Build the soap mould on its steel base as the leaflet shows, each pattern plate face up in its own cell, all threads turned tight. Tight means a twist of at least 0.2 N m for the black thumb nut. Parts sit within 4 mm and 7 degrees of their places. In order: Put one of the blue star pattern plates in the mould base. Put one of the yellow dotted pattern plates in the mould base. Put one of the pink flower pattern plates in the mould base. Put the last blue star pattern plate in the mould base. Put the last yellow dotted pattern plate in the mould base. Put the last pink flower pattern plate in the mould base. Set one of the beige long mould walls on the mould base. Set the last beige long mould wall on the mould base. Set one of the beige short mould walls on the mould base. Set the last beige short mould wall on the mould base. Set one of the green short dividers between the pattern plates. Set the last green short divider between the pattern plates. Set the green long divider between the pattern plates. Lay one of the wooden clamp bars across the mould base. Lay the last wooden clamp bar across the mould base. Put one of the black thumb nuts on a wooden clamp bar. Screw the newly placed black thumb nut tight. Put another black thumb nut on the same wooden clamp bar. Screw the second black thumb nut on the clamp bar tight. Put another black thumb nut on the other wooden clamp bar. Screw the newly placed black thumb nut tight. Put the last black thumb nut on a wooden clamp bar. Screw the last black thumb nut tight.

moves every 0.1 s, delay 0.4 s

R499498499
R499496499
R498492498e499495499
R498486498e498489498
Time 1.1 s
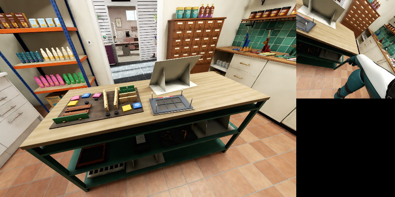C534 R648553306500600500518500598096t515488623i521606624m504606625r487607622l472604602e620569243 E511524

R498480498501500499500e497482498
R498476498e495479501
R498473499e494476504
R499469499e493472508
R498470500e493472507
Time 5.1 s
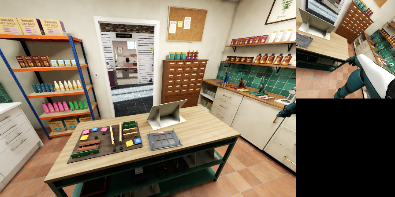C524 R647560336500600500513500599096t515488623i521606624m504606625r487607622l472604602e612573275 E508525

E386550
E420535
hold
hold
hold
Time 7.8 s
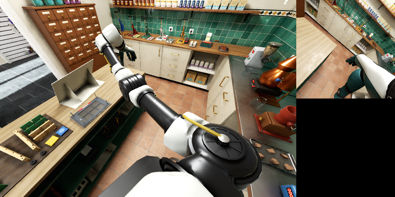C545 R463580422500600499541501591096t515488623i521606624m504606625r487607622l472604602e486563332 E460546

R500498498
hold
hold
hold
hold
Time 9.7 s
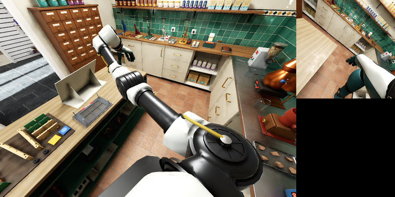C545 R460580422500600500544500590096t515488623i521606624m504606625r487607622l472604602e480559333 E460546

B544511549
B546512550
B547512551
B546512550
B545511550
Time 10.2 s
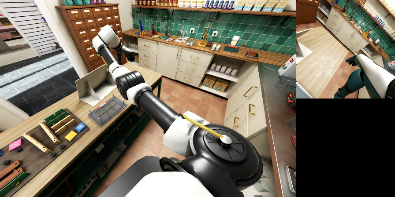C545 R460581421500600499544501590096t515488623i521606624m504606625r487607622l472604602e483559331 E460546

B542511547
B540510543
B536509538
B530507533
R501498497 B524505527
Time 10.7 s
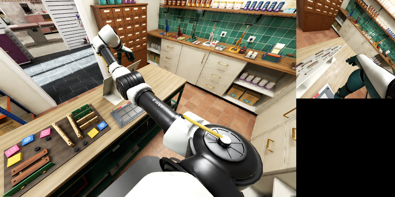C545 R461581421500600499544500590096t515488623i521606624m504606625r487607622l472604602e484560331 E460546

B518504520
B512503513
hold
hold
hold
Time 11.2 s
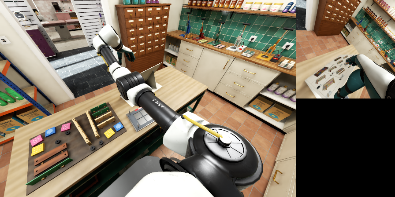C545 R461581421500600499544500590096t515488623i521606624m504606625r487607622l472604602e485560331 E460546

hold
hold
hold
hold
hold
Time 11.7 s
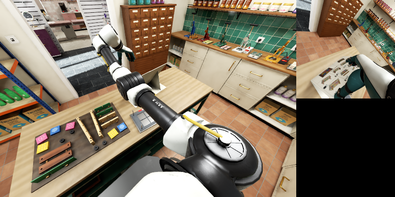C545 R461580421500600500544500590096t515488623i521606624m504606625r487607622l472604602e484560331 E460546

hold
hold
hold
hold
Rr500499500
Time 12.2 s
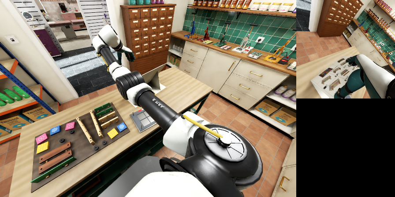C545 R461581421500600499544500590096t515488623i521606624m504606625r487607622l472604602e484559331 E460546

Ri501500500m501500500r500480501l501492504
Ri502500500r501448487l503463506
Ri502500500m502500500r502438457l507439486
Rr502459447l506447460
Rl504474456
Rr501499488l500497475
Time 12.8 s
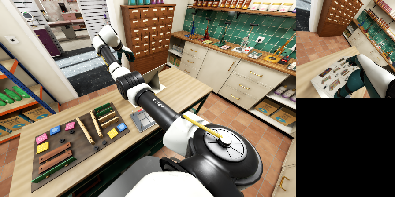C545 R461581421500600499544500590096t515488623i521606624m504606625r488601622l472603603e484560331 E460546

Rr500500498l500500492
R500499498t500505501i501492501m500494500r500500497l501501495
R499507498500498500500t500512501i501485501m500488500
R497517497500496500500t500513501i500486501m500488500
R496526497501494500500t500513500i500490500m500488500l500500499
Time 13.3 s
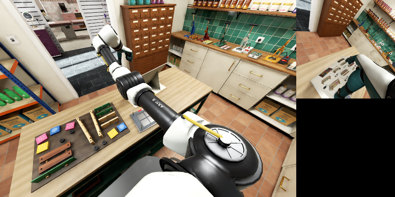C545 R461581421500600499544500590096t515488623i523606624m506606625r490540570l478539564e484560331 E460546

R495529497501493500500t500505500i500496500m500495500
R496525498500493500500t500505500i500497500m500495500
R497517498500495501500t500505500i500499500m500498500
R499507498t500512500i500496500m500495500r500501498l500500498
Rt500503500i500499500m500498500r500501500l500500499
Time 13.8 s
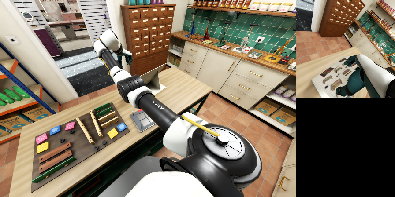C545 R460587421500600500540500592074t515502624i524589626m506593625r490540566l479539560e484565331 E460546

Rt500497500i500501500l501500500
Rr500500501l500500501
Ri500501500l500500501
B501504505
B502516517
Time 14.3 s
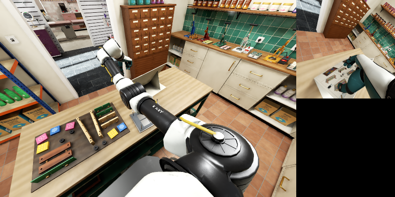C545 R458595421500600500534500594058t515513624i524585626m506586625r490540565l478539559e485572329 E460546

R498498497 B504532535
B505546550
B506552557
B506553557
B506545550
